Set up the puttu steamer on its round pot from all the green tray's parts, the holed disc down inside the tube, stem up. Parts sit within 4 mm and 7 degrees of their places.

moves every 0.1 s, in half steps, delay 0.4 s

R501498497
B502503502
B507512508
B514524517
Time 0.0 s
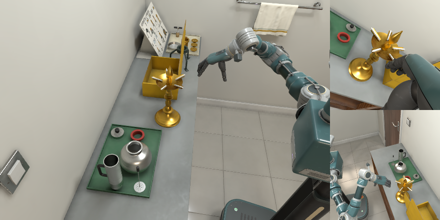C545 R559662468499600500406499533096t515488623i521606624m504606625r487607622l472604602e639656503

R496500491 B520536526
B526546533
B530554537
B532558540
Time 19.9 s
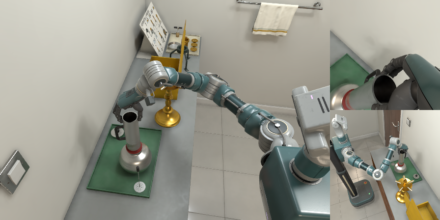C545 R471668406502600500400502498052t515513624i524579625m506580625r490543556l478542551e556660446

hold
R502502498t502525495i498487498m500487497
Rt500506500i500497500m500497500
Rt500499500i500501500m500501500
Rt500499500i500502500m500502500
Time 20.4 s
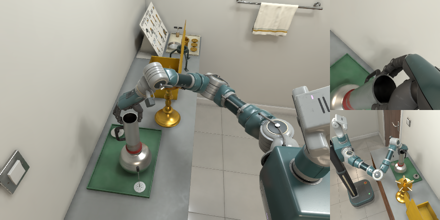C545 R471669406501600500400501498052t515512624i524579625m506580625r490543556l478542551e556660446

Rt500499500i500503500m500503500
Rt500499500i500503500m500503500
Rt500494500i500506500m500506500r500499502l500499501
Rt500492500i500508500m500508500r500496504l501498505
Rt500495500i500506500m500505500r500499505l500499504
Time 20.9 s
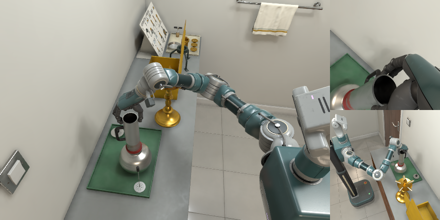C545 R471669406502600500400501498057t515509624i524581625m506582626r490543556l478542551e556660446

Rt500499500r500499503l501498504
R504492497r500500506l500499505
R504472497
R502452498r500499505
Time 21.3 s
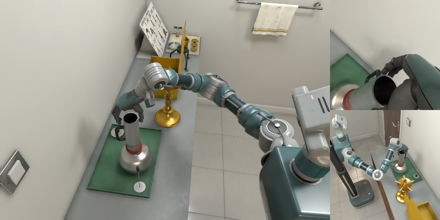C545 R471670406502600500400501498071t515503625i524589626m506590626r490541559l478540554e556660446

R502442498500500502500
R504450497
R504468497500500502500
hold
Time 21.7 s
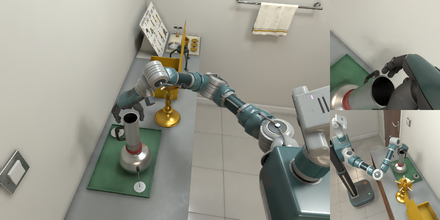C545 R471665406501600500400501498070t515504624i524589626m506590626r490540565l478539559e554658445

hold
R502500498
Ri500499500m500499500
R505492485t500506500i500494500m500493500
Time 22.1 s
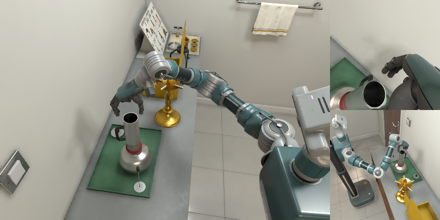C545 R471658406500600500400500498070t515504624i524589626m506590626r491540566l478539559e553656444

R509482465t500511500i500488500m500488500
R517490433t500511500i500488500m500488500
R524508407t500511500i500488500m500488500
R526536395502500500500t500510500i500488500m500488500
R525556399t500509500i500494500m500494500
R522578418t500505500
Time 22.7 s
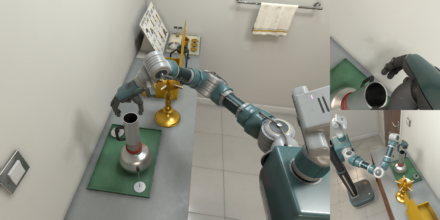C545 R472656402500600500400500498055t515511625i524581626m506581626r491540566l478539559e550655442

R516596440t501509498i499494499m500494498r500500499
R513608463t500502500i500498500m500497500r499500500
R507610476t500505499i499497499m500497499
R505598487t501515496i499493498m499493498r500501498l501501498
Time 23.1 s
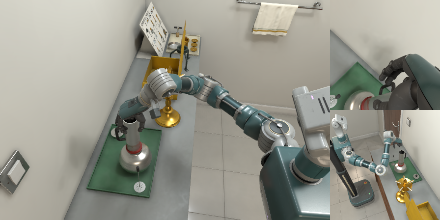C545 R477667381500600501400500498032t515523625i524570626m506570626r491540566l478539559e545659438

R503578493t500500501i500501500m500501500r500501500l501500500
R504548497500500502500t500496501
Rr500500501
R502502498l500500501
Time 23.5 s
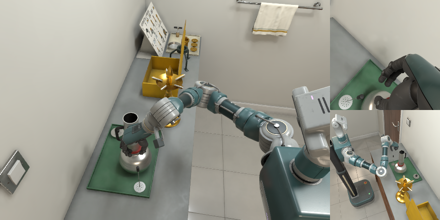C545 R478686376501600501400501498024t515527624i523566625m506566625r490540566l478539559e548668439

Rt500499500
hold
R504504497t500504500i500497500m500497500
R505520497500498500500t500505500i500496500m500495500
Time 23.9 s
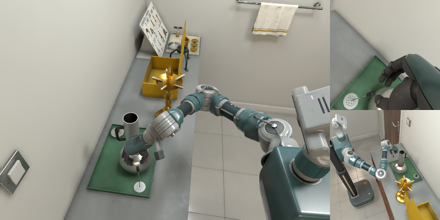C545 R478695375500600501400500498025t515526624i524567625m506567625r490541566l479539559e550671440

R508534498i500496500
R508538498t500504500i500496500m500495500
R504532497498500500500t500504500i500496500m500495500
R504524497i500496500m500495500
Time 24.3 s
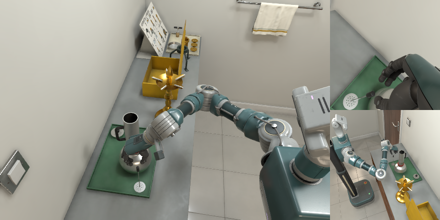C545 R478695375500600501400500498023t515528624i524566625m506566625r490541566l479539560e550671440

R502514498t500504500i500495500m500495500
R502506498t500504500i500495500m500495500
Rt500504500i500495500m500495500
Rt500499500i500495500m500499500
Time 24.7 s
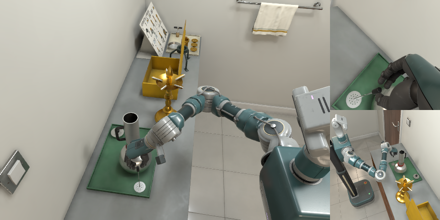C545 R479703375500600500400500497011t515534624i524560625m506559625r490541566l479539560e552674441

Rt500504499i499499499m500499499
Rt500509497i499498498m500498498r500500498l500500498
Rt501511496i499498498m500497498r500500497l501500497
Rt501507498m500497499
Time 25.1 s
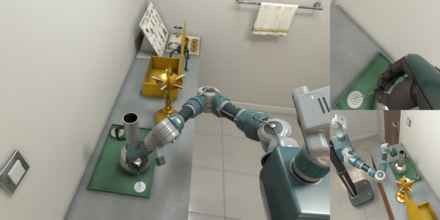C545 R479704375500600500400500497005t515535625i524556626m506555626r490541566l479539560e553674441

Rr500500497l501501497
Rr500500497
Rt500506498l500500498
Ri499496499m499497498r500500497l500500498
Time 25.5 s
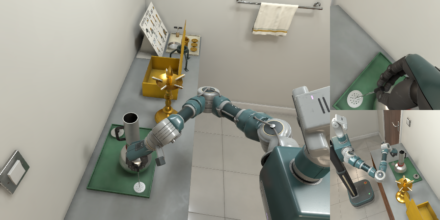C545 R479704375500600500400500497003t516537624i524557625m507555625r490540563l479539557e553674441

R502482498l500500498
R502460498r500501497l500501498
R502430498502504498500t500507498l500501498
R502408498503506493500e467468486
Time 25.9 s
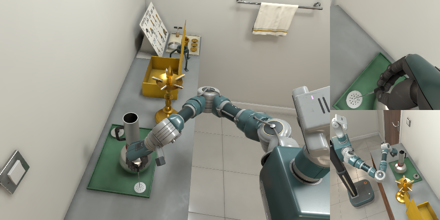C545 R479704375500600500400500497004t516537624i524557625m507555625r490540561l479540555e553674441

R499392496502508491500r499501498l500501499e457462478
R499388496504508491500
R500386498504508491500t501507498i499495498l500501499
R502384498504508491500t501508497m500497499r500501499e463424479
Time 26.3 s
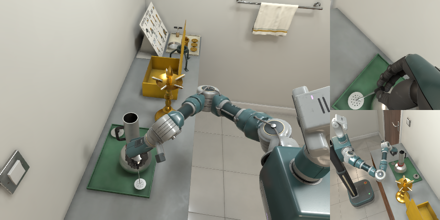C545 R479692375502600500400502499003t515537624i524557625m506554624r490541558l479541552e549670439

R502384498502508491500
R500384498503508493500
R498386502504508491500r500501500e500378488
R495386507504510491500e519354492
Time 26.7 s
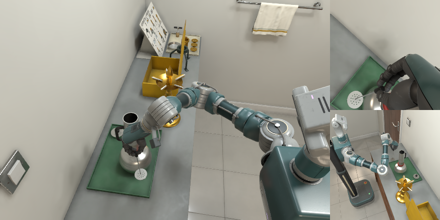C545 R479670375508600502400508505003t515537624i524556625m506554624r490542556l478542551e540658434

R492386520503510493500e526366489
R485392527503508493500t500507498e518398476
R476400544502508491500t500504499i499497499m500498499e521406473
R468410555502510491500l500500501e525412471
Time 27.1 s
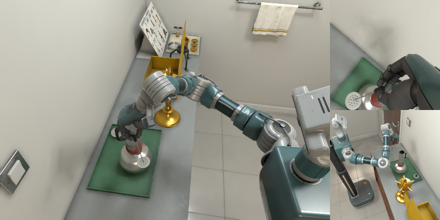C545 R478650376514599503401514510003t515537623i524556625m506554625r490543556l478542551e538635430

R463424571503510493500t500505499r500500501e518428470
R459438580505508493500t501507498i499496499e507446466
R457456582505508493500t501508498m500497499e493466463
R460470575503508493500t501509497i499495498r500500499l501500499
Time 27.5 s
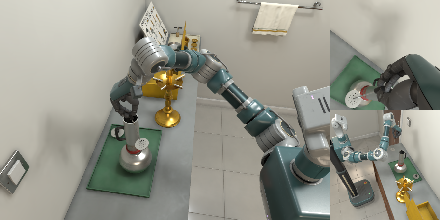C545 R475628383520598504403519516003t515537624i524556625m506554625r490543556l478542551e542615425

R472496553
R485522527
R498528509502500500500t500507498
R502516502t500504499i499496499m500498499
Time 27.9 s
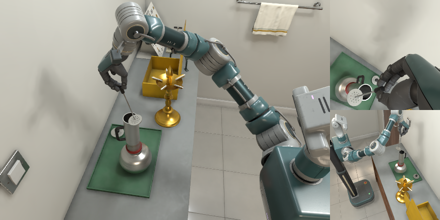C545 R467617399526597504406524523003t515537624i524557625m506554625r490543557l478542552e542606418

Rr500500501l500500501
hold
Rt500506498i499497499l500499501
hold
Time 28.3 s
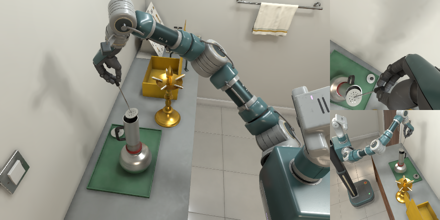C545 R464620405528596504406526524003t515537624i524556625m506554625r490543556l478542551e541608419

hold
R502510498
R502524498
R500528500
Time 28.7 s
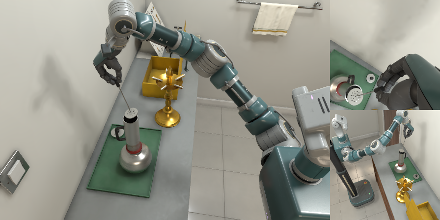C545 R464620405527596504406526524003t515537624i524556625m506554625r490543557l478541552e541608419

R500520500
R497512496
R495506493
R491506494
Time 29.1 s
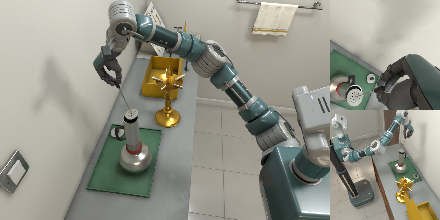C545 R463624405527596504406526524003t515537624i523557625m506554625r490543557l478541552e541610421

R489508494
R493512495
R497516496
R502512498
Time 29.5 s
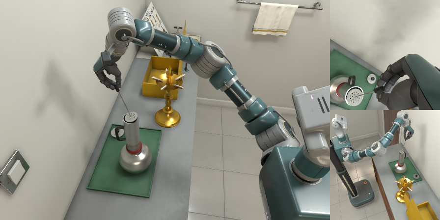C545 R462626405527596504406526524003t515537624i523557625m506554625r490543557l478541552e540611421

hold
hold
hold
hold
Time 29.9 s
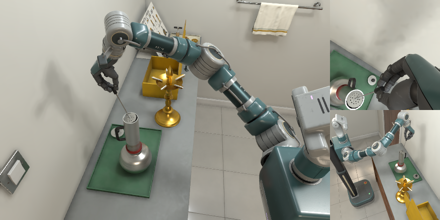C545 R460629405528596504406526524003t515537624i524557625m506554625r490543557l478541552e540613421

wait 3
R516522497500502502500
R526550497501502504500
R527572501499500506500
R519578502499500506500
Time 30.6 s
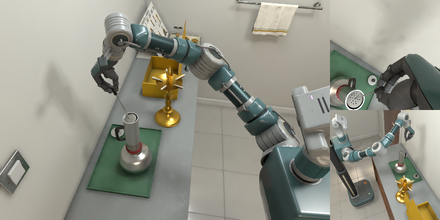C545 R460629405527596504406526524003t515537624i524557625m506554625r490543557l478541552e540613421

R510578498499500504500t500506498i499495498
R505574495
R503564495498500502500
R508552498499500504500t500506498i499497499m500499499
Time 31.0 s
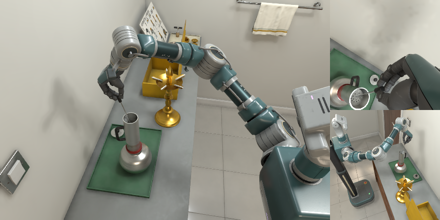C545 R464642405524597504406522525003t515537624i523557625m506554625r490543557l478541552e545620431

R516536501498500511500e526518527
R525524501497500517500m500499500
R533520504496500523500
R535522503497500525500
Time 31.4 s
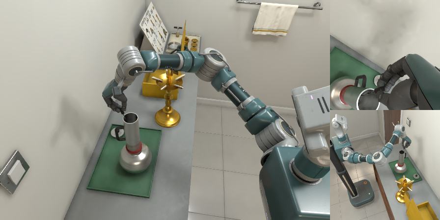C545 R464655405522597504405520525003t515537624i523556625m506554625r490543557l478541552e547626436

R535524499496500523500
R528524496497500517500
R518522496498500509500
R507518496
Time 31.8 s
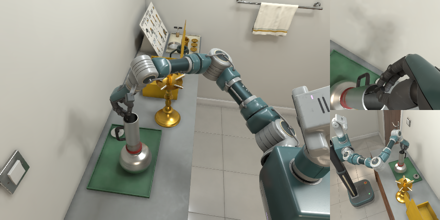C545 R470661406506600501403505524003t515537624i523557625m506555625r490543557l478541552e557631444

R502514498
R502508498
hold
hold
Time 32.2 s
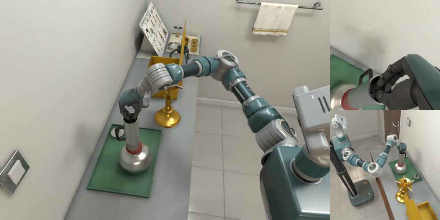C545 R473666406500600500403500524003t515537624i523557625m506555625r490543557l478541552e563635447

hold
R502496498t500504499
R502494498t500501500i500499500m500499500
R501492496t500499500i500501500m500501500
R501488496t500499500i500502500m500502500
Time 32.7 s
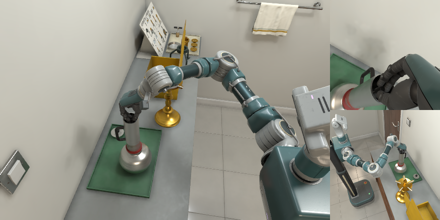C545 R473666406500600500403500524003t515537624i523557625m506555625r490543557l478541552e563635448

R504478497t500498500i500502500m500503500
R504470497t500498500i500503500m500503500
R504462497t500497500m500505500r500498503l501499502
R502462498i500502500r500498504l501497503
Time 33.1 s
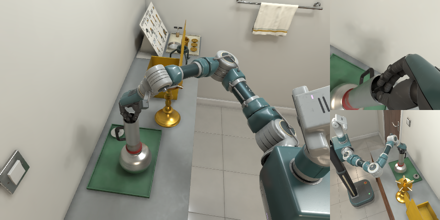C545 R473665406500600500403500524006t515535624i523558625m506556625r490543557l478541552e562635447

R502474498r500499503l501499505
Ri500501500r500498504
Rl500500502
Rr500499503l500500502
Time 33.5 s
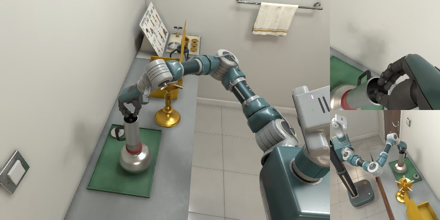C545 R473658406500600500403500524013t515533624i523561625m506561625r490541560l479539554e562633446

Rr500500502
Rl500500502
R500488500t500494500i500505500m500506500r500500502
R496466509500502500500t500489500i500511500m500511500
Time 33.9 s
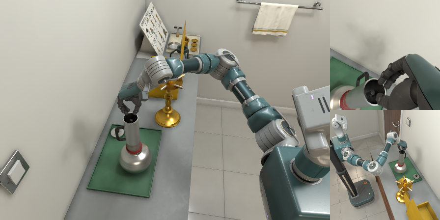C545 R473658406500600500403500524014t515532624i523562625m506561625r490539564l479539558e561632446

R483466526500506502500t500487500i500513500m500513500r500501501
R466496552500508502500
R451532573500508500500
R446550584500508500500e494516501
R446556584500508500500
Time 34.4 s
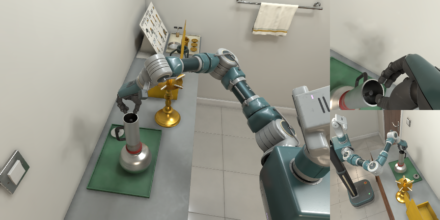C545 R472654407500600500403500525028t515526624i523569625m506569625r490539566l478539559e561631446

R447558580502508502500
R450562575502508502500
R453570573500508502500
R456580566500510502500
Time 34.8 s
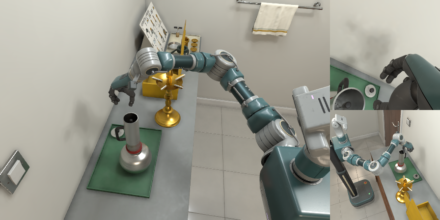C545 R460661425500600500405500531041t514519624i524575625m506575625r490540566l478539559e559634445

R461590559500510502500
R469596547500508502500
R476604535500508502500
R484608524502508502500
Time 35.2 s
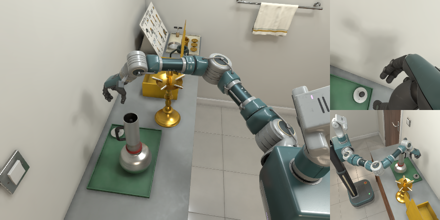C545 R450676440500600500407500537041t514519624i524575625m506575625r490540566l478539559e555639444

R491612514502510502500
R497612507500510500500e482538489
R500610502500508500500e481536487
R502598498500506502500
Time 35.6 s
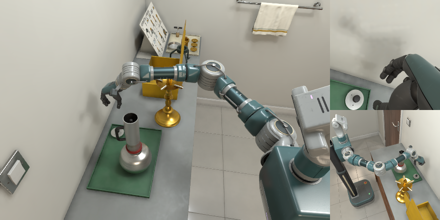C545 R444697449500600500409500542041t514519624i524575625m506575625r490540566l478539559e550646442

R504580497500504502500
R503556495
R504526497
hold
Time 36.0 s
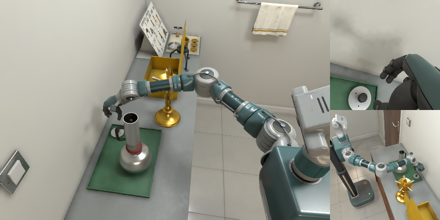C545 R444716450500600500412500547041t514519624i524575625m506575625r490540566l478539559e547653441

R504496497
hold
R502498498t501502500i500498500m500498500
R504512497t501505500i500495500m500495500
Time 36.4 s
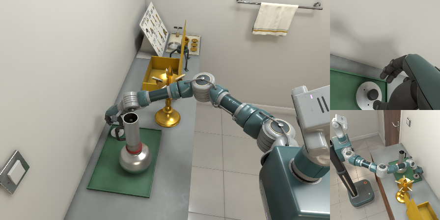C545 R444726450500600500412500548041t514519624i524575625m506575625r490540566l478539559e547657440

R505530497
R505540497t500504500i500495500m500495500
R504536497t500503500i500495500m500495500
R503526495t500503500i500495500m500495500
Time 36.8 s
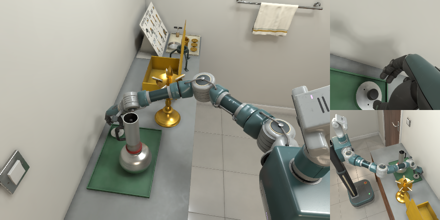C545 R444727450499600500412499548038t515520624i523574625m506573625r490540566l478539559e546657440

R501514496t500503500i500495500m500495500
R502506498t500503500i500495500m500495500
Rt500503500i500495500m500495500
R504498497t500504500i500495500m500495500
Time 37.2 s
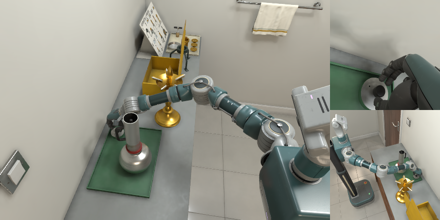C545 R444735450500600500412500548027t515525624i524567625m506567625r490540566l478539559e546660439

Ri500495500m500495500
Rt499499500i500495500m501500500
Ri500494500
Rt500505499i500498499m500497498
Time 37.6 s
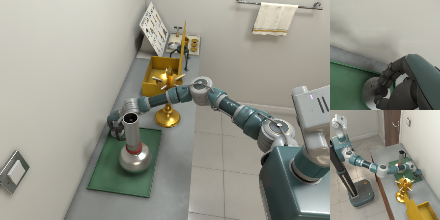C545 R444736450500600500412500548019t516528624i524561625m506562626r490540566l478539559e545661439

Rt501513497i499497498m499493497r500500498l501500499
Rt502514497r500500497l501500497
Rt501513497i499496499
Rt501513497i499495499m500493498r500500497
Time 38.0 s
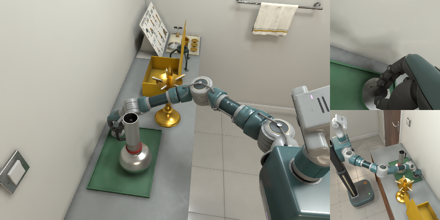C545 R444736450500600500412500548017t515527624i524557626m506561625r490540566l478539559e545661439

R504486497r500500497l501500498
R502462498i499495498l501501498
R502432498m500492497r500500497l500501498
R502406498500500498500t500512497l500500498
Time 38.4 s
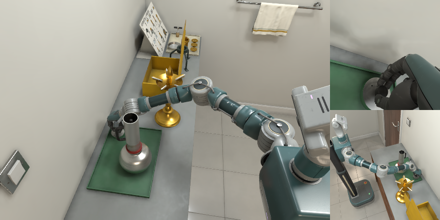C545 R444736450500600500412500548015t516529624i524558625m506561625r490540563l479539556e545661439

R504388497r499500497l500500498
R504380497t500514496m500491496l500500498
R503378495t501516495i499494498r500501498l500501498
R503378495t501517494i499493497m499490495
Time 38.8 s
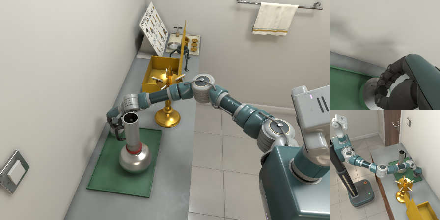C545 R444724450500600500412500548015t516529624i524558625m506561626r491540559l479540554e547656440

R504378491t501517495l500501499e504454497
R511378484r499501499l500501499e504452497
R519382472i498494498
R526388458
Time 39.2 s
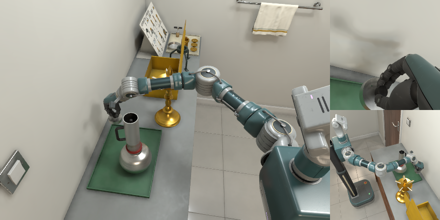C545 R444700449500600500412500548014t516530624i524557625m506561626r490541557l479541552e549647442

R534396444r500502499
R542408433
R550420423
R556432413
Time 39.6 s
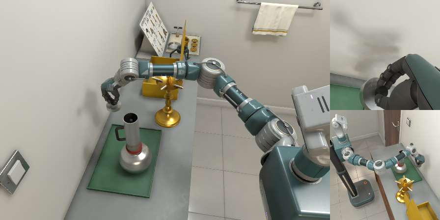C545 R447677445500600500412500548014t516530624i524557625m505560625r490542556l478541551e551638442

R559442409500502498500
R558446405
R557452407e505472493
R554462412e505474493
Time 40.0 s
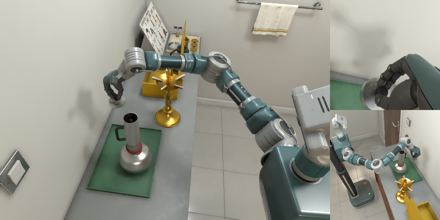C545 R456660430500600500412500548014t516530624i523557625m505560625r490543556l478542551e555632443

R545484430t499517495
R528512456
R512528479
R505522493
